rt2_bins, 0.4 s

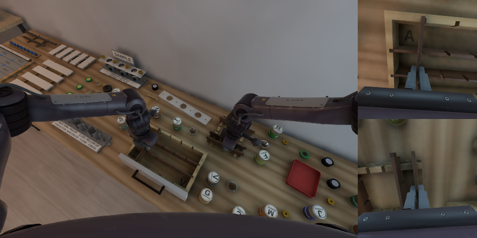R 467 -220 37, 0 0 -100, -87 50 0, 5. L 458 140 63, 0 1 -100, -50 -86 0, 5. Base. Head 0 55. Camera 129 -1 747, 57 0 -82, 0 -100 0

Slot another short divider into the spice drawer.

0 128 128 128 128 128 128 255 125 126 127 128 127 129 255 128 128 128 128 128
